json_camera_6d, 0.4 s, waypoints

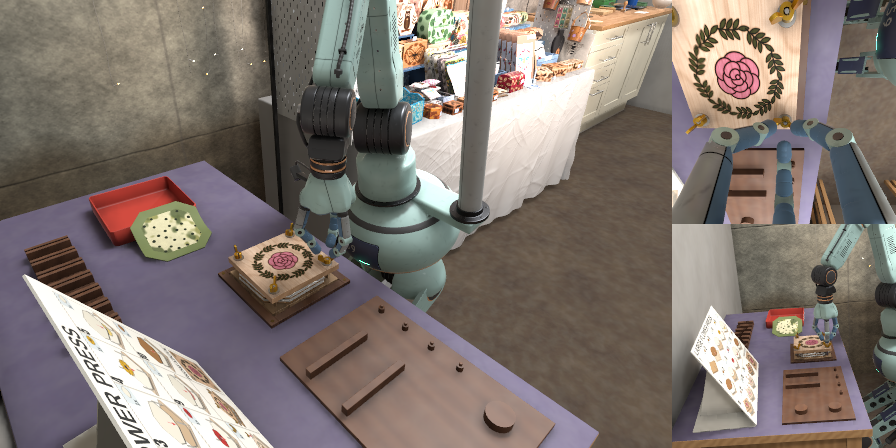R -17 40 803, -2 84 54, 98 -8 17, 20, tips 0 -18 147, 15 9 147, -16 9 146. Base. Camera 560, 1 -84 -54
{"arm": {"position": [-0.017, 0.040, 0.803], "rotation": [-0.191, -0.536, 0.822, 0.981, -0.085, 0.173], "gripper": 0.020, "thumb": [0.000, -0.018, 0.147], "index": [0.015, 0.009, 0.147], "middle": [-0.016, 0.009, 0.146]}, "base": [0.000, 0.000, 0.000]}

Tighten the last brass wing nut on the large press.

{"arm": {"position": [-0.007, 0.041, 0.802], "rotation": [-0.633, -0.430, 0.644, 0.774, -0.331, 0.539], "gripper": 0.020, "thumb": [0.000, -0.018, 0.147], "index": [0.015, 0.009, 0.147], "middle": [-0.015, 0.009, 0.147]}, "base": [0.000, 0.000, 0.000]}
